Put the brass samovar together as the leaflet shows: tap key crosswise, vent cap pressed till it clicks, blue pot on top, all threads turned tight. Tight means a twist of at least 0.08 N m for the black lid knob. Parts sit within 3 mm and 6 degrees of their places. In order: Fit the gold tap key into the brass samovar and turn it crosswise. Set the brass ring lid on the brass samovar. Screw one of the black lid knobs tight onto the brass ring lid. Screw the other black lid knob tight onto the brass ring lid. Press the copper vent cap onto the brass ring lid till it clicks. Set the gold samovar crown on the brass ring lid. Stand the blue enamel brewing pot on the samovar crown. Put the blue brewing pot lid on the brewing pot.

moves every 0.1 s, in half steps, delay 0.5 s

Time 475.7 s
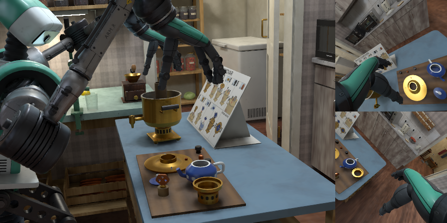C515 R513540449500600500591500542096t515488623i521606624m504606625r487607622l472604602e445554407 L498553562500600501410500457096t515512623i521394624m504394625r487393622l472396602e425525618

hold
hold
hold
hold
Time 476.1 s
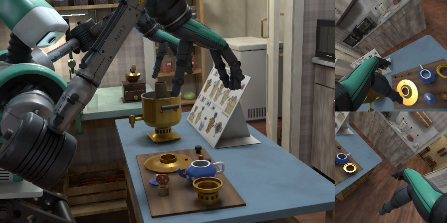C515 R518540437500600500591500541096t515488623i521606624m504606625r487607622l472604602e449554395 L504553549500600501409500458096t515512623i521394624m504394625r487393622l472396602e431525607

hold
hold
hold
hold
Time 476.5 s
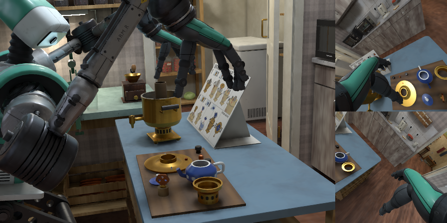C515 R519540436500600499591501541096t515488623i521606624m504606625r487607622l472604602e450554394 L505553549500600501409500458096t515512623i521394624m504394625r487393622l472396602e432525605

hold
hold
hold
E507497
